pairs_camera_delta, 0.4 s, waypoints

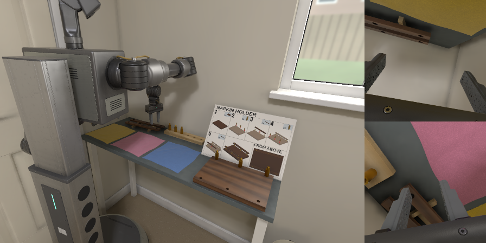R -182 0 1256, -2 92 39, -75 24 -61, 42. L -489 -41 1304, 42 20 88, -88 -15 45, 110. Base. Camera 576, 3 -93 -37

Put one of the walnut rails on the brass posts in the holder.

R: position x=-101 y=-14 z=+107 rotation rx=-1.0 ry=-20.3 rz=-8.4 | L: position x=+0 y=+0 z=+0 | base forward=+0 left=+0 turn_left=+0.0
